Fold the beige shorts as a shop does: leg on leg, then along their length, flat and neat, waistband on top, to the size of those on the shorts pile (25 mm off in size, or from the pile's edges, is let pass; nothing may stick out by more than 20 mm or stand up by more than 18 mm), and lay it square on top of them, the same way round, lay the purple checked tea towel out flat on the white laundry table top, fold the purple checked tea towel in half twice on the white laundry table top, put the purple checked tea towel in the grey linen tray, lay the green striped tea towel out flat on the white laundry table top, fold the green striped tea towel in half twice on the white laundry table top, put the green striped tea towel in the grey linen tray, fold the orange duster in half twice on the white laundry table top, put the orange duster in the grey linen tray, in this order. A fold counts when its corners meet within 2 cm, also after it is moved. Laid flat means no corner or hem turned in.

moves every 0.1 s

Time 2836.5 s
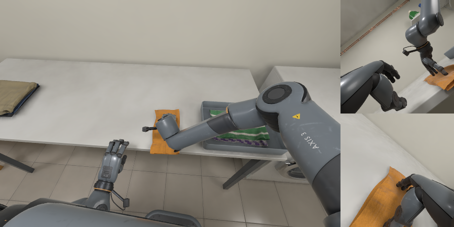C552 R495664354500600502509498600096t518491622i529604624m506606624r482607621e563563304 L452648318513556582492583445052t516487624i527419625m506419625r484419621e383587232 E509552

Rm500499501
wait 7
Rt500501500m500500501
hold
hold
hold
hold
Rm500500499
hold
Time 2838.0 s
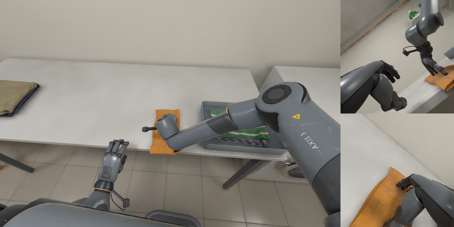C552 R495664354500600503510497599096t518492621i529604624m506607625r482607621e563563305 L452648318513556582491583445052t516487624i527419625m506419625r484419621e383587232 E509552

hold
hold
hold
hold
Rm500500501
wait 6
R501503499499501500500
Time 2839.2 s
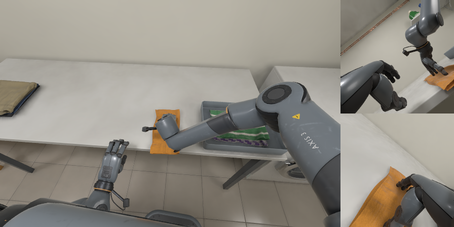C552 R495664354500600503510497599096t518492621i529604624m506607625r482607621e563563305 L452648318513556582491583445052t516487624i527419625m506419625r484419621e383587232 E509552

R501503497499502500500
R500503496499502500500m500499500
R500503496499502500500
R500502496500502500500
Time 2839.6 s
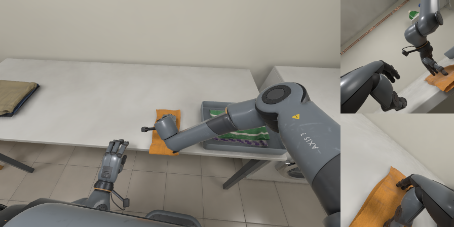C552 R495664353500600502513498599096t518492622i529604624m506609624r482607621e563563304 L452648318513556582491583445052t516487624i527419625m506419625r484419621e383587232 E509552

R500502496500503500500m500497501
R500503496m500497501
R500503496499502500500
R500503496
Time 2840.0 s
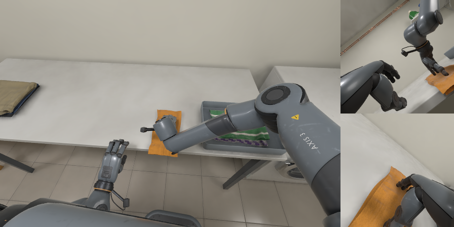C552 R495664352501600502516498599096t518492622i529604624m506608624r482607621e563564304 L452648318513556582491583445052t516487624i527419625m506419625r484419621e383587232 E509552

hold
hold
Rm500496500
hold
Rm500496501
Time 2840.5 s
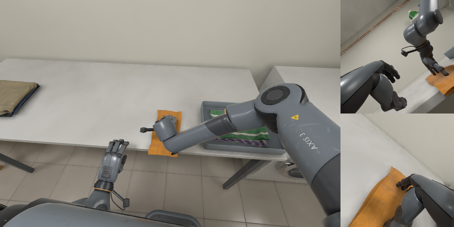C552 R495664352501600502516498599096t518492622i529604624m506607625r482607621e563564304 L452648318513556582491583445052t516487624i527419625m506419625r484419621e383587232 E509552

hold
hold
hold
hold
hold
hold
Rm500498500
hold
hold
hold
hold
Rm500499501
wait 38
R500496499500498500500
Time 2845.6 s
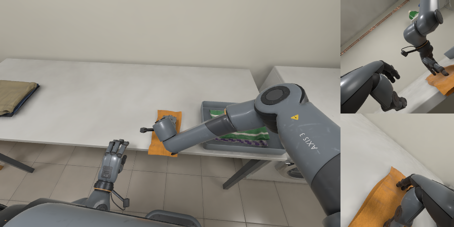C552 R495664352501600502516498599096t518492622i529604624m506607625r482607621e563564304 L452648318513556582491583445052t516487624i527419625m506419625r484419621e383587232 E509552

R499488498502497500500t501503501i500499500m500495500r500496500
R498480498504495501500t500497501i500502500m500499500r500500499
R499477496505494501500t499499502i500499501m500498500r500497499e509482502 L501501500
R502480492509496502500t499498501e512488500 L502501499500500499500
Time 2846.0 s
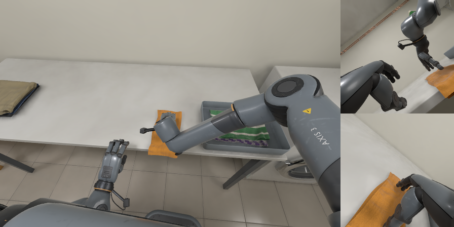C552 R494656351500600508509492599096t518490623i529604624m506604625r482605621e566559305 L453648318513556582491583445052t516487624i527419625m506419625r484419621e383587232 E509552

R505485488512498504500t499503501i500496501m500498500r500497500e515496498 L502500498500501498500
R508489482514498505500t500504501i500499500m500501500r500496500 L504500498501501498500
R509491478514498506500t500509502i500499500m500499500r500496500 L505500497501501498500
R510494475514498506500t500504500i500500499m500496500r500495500 L506500496501500498500
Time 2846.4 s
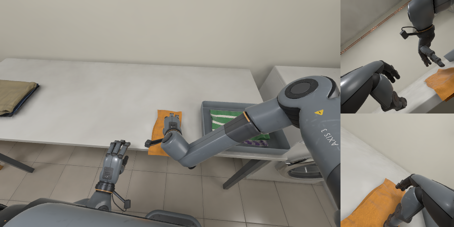C552 R497649343491595530507471595087t517496624i528597626m506603625r483600621e573558303 L454648317516554582494584446052t516487624i527419625m506419625r484419621e383588232 E509552

R510495475514498506500t500503500i500500499m500493500r501494500e517516492 L507500495501500498500
R510497475514498506500t500501499i500502499m500496500e518524489 L507500496501501498500
R508500476514498505500t500502499i500500498m500496500r501494500e516529487 L507500497501502498500t500501500i500499500m500499500r500499500
R507503477515498504500t500503500i500498498m500496500e512531486 L507501497502503498500
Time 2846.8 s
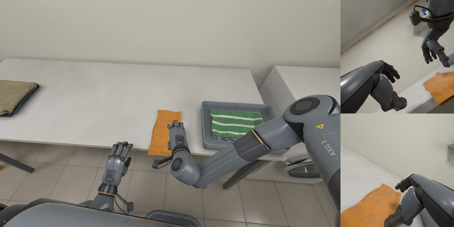C552 R501648333482585549507451587080t517499624i528594627m506597625r483593621e581568299 L458648315519552583495585448053t516488624i527419625m506418625r484419621e384590232 E509552

R506504478515497503500t500504500i500496498r500496500e510531485 L508503496503504498500
R506505479515497502500t499504500i501509499m500496500e508531484 L509504496503504497500i500499500r500499500
R506505479516497502500t499504500m500496500r500496500e507530483 L510505497503504497500t501502500i500499500m500499500r500498500
R505505479515497502500t500503500m500495500e505529482 L510506497503505497500
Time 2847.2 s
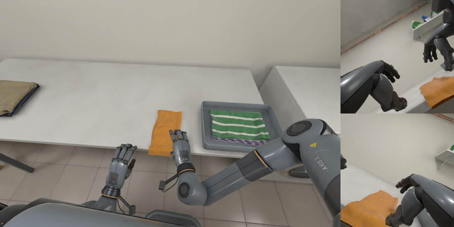C552 R503649324477571567505432574076t517504624i529602625m506592625r484589621e584581292 L462650313526547584496588452055t517489624i527418625m506418625r484417621e386593233 E509552

R504506479515497502500t500504500m500495500r500496500e503528482 L511506497503505497500i500498500m500498500
R502507481515497502500m500495500e500527482 L512507498504505497500t500501500i500499500
R501508483515497502500i500498501m500500499r500503500e499526481 L513508498504505497500t500501500i500498500m500498500r500499500
R500510484515497501500t500508500i500493501m500498499r500503500e496526480 L516508498505505498500t500501500
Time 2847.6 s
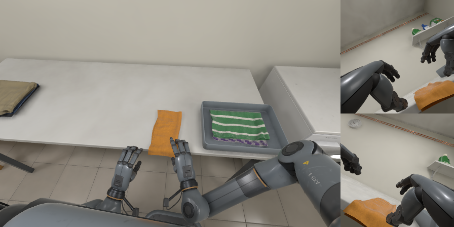C552 R504651316472553580505417556071t517507624i529601625m506588624r484588621e585592284 L468653312534541585496591458058t517490624i527416625m506416625r484416621e389597236 E509552

R500512484515498500500t500501500i500496500m500499500r500499500e494526479 L520509498507505498500t500502500i500498500r500498500
R499515484515498500500t500499500i499493499e491526478 L522511498508505498500m500499500
R499519486515498500500i499492499e489526477 L522512498508505497500t500502500m500498500r500498500
R500520489515498500500i499490499e487525477 L518513498508506497500i500499500
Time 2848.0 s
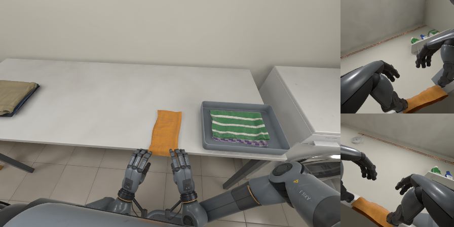C552 R503658310470533589503407535064t517508624i528590625m506587625r484586621e581604274 L478657311542528586498595470061t517492624i527415625m506414625r484414621e396606240 E509552

R500521493515498500500t500497500i500496500m500501500r500502500e484524477 L513515499508505498500t500503500i500498500m500498500r500498500
R500520499513499499500t500498500i500499500e483520478 L506517503509503499500i500498500m500498500r500498500
R500519505511499499500t500497500i500502500m500502500e482517480 L502517506510502499500i500498500m500498500r500498500
R501515507509500499500i500501500r500501500e483513485 L501514507508501499500t500502500i500498500m500498500r500498500
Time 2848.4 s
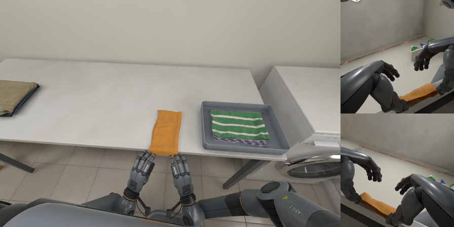C552 R503664310468516593502402518065t517506624i527588625m506588625r484588621e573614265 L480663313547516587498599483065t517494624i527413625m506412625r484412621e406613246 E509552

R502511507506500499500t500499500e487509490 L501511506505500500500
R501506504 L500506504
L500501501501500500500
L500500500
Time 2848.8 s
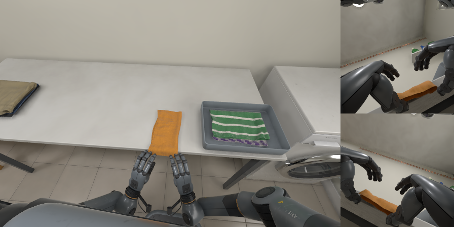C552 R503667312468512594501401513067t517505624i527589625m506588625r484588621e569616262 L481666314547511588499599488067t517495624i527412625m506411625r484411621e410616248 E509552

hold
Rm500501500r500501500
R501501502 L500501502e500500505
R501502505501500500500t500499500i500501500r500502500 L500503504t500501500i500499500m500499500r500499500e502500509
R500502508m500501500e496503495 L500504506
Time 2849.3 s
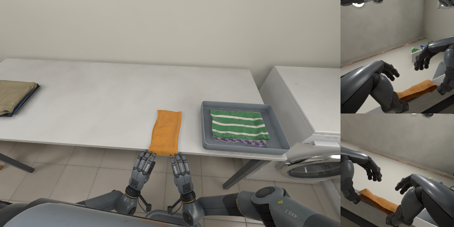C552 R503668313468511594501401512068t517505624i527589625m506589625r484589621e569616262 L480666315547511588499599488067t517495624i527411625m506411625r484411621e410616250 E509552

R500503509501501500500t500498500m500501500e496503494 L500504508501499500500t500502500i500498500m500498500r500498500
R502503510501501499500i500501500e496503496 L500503509
R501501510i500501500m500501500r500501500 L501502509
R501501510m500501500 L501502510
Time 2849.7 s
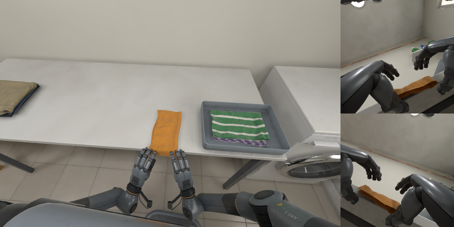C552 R504669317469510595500401511070t516503624i527590625m506590625r484590621e567617260 L481668319546510588499599489071t517497624i528410625m506410625r484409621e413617253 E509552

R501501511t500499500i500501500m500502500 L501502511t500501500i500499500m500499500r500499500
R501501511m500501500 L501500511
R500500510 L501499510
R501499510 L501499510
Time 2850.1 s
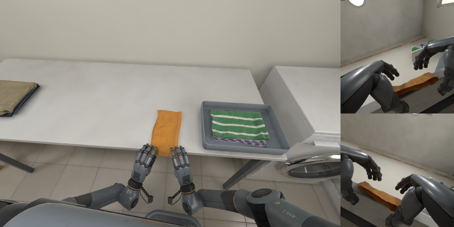C552 R504669322469510595501401511072t516502624i528591625m506591625r483591621e565617261 L481668324546510588499599489072t517498624i528409625m506409625r483409621e415617255 E509552

R501498510 L501499510
R500498509 L501498509e501499509
R500498508 L501498508e500499509
R501498506 L500498506
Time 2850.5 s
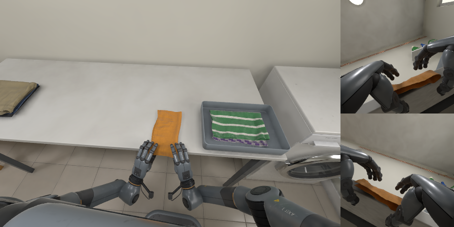C552 R504668326469510595500401511072t516502624i528591625m506591625r483591621e565616263 L482667328546510588499599489072t517498624i528409625m506409625r483409621e415617259 E509552

R501498504 L500498504
hold
hold
hold
R500499500 L500499500
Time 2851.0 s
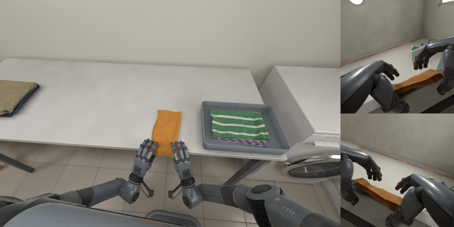C552 R505668327469510595500401511072t516502624i528591625m506591625r483591621e565616263 L482667329546510588499599489072t517498624i528409625m506409625r483409621e415617259 E509552

R500498500501500501500 L500497500
R499496499 L500496499501500499500
R499495498t500501500i500499500m500499500 L500496498i500501500r500501500
R500496497t501503500i500498500 L500497497t500499500m500501500
